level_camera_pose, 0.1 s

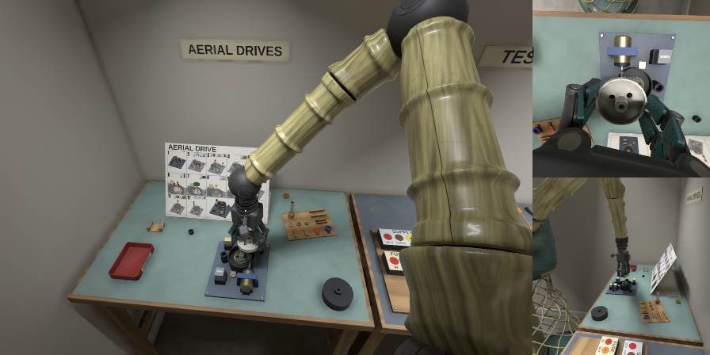R -53 671 514, 1 100 -1, -94 1 35, 74. Base. Head -28 39. Camera 1634, 0 63 77, 100 0 0
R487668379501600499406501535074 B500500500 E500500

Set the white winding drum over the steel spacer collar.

R481668379501600499411501546063
